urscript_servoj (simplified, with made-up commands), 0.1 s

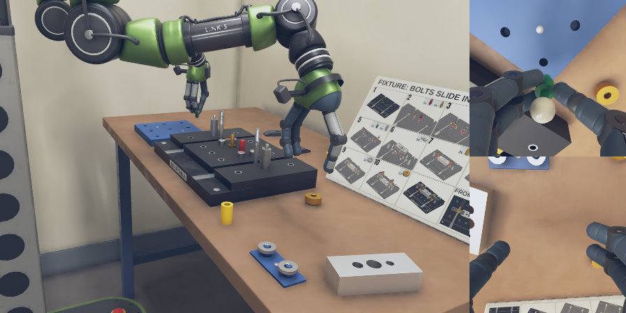R joints 30 -7 109 -32 -78 -127, 381 -461 173, 0 0 -100, -12 99 0, 73, tips 0 -46 146, 12 44 147, -12 45 147. L joints -9 -10 101 -30 -63 -129, 450 212 105, 1 0 -100, 82 57 1, 8, tips 0 13 145, 12 -12 146, -12 -12 146. Torso joints 795. Base. Camera -77 -1020 413, 45 83 -33, 88 -46 5
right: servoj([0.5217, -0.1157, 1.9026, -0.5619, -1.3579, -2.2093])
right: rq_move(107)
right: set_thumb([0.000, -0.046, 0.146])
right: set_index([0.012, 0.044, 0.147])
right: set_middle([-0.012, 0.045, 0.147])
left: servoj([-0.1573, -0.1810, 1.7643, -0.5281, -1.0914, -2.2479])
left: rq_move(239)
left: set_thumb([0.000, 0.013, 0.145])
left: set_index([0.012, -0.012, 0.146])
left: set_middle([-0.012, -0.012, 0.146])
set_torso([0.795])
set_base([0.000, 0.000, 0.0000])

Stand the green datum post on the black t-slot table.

right: servoj([0.5221, -0.1164, 1.9037, -0.5613, -1.3578, -2.2097])
right: rq_move(106)
right: set_index([0.012, 0.045, 0.147])
left: servoj([-0.1895, -0.1721, 1.7598, -0.5423, -1.1235, -2.2030])
left: rq_move(255)
left: set_thumb([0.000, 0.005, 0.141])
left: set_index([0.012, -0.006, 0.144])
left: set_middle([-0.012, -0.004, 0.144])
set_base([0.000, 0.000, -0.0001])
